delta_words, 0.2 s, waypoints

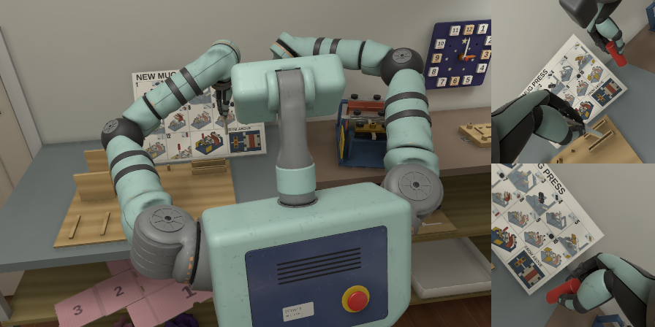R 65 473 1087, 0 100 0, -22 0 98, 17, tips 13 23 104, 17 54 105, 3 51 105. L -72 454 970, -1 100 0, 21 0 -98, 1, tips 13 -31 104, 18 -46 105, 3 -44 105. Base. Camera 688, -2 54 84, 100 3 0

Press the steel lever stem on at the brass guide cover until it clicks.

R right 1 close 15t500510498i500495499m500495498 L right 0 close 1t502490496i499508496m500502499 B494449463
